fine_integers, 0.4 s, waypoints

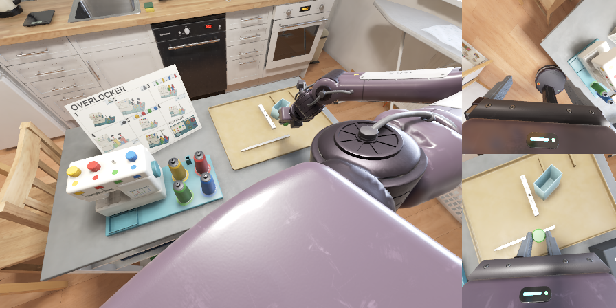R 316 -570 152, 36 -30 -88, -64 -77 0, 26. L 466 383 397, -4 0 -100, 29 -96 -1, 110. Base. Head -44 57. Camera 104 -50 713, 39 -38 -84, -70 -72 0
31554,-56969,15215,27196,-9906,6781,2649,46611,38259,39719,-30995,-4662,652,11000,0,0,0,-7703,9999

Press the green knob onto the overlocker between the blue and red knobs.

39782,-45112,19176,29568,-4125,7359,0,46586,38284,39706,-31009,-4664,668,11000,-1,2,0,-7687,9996
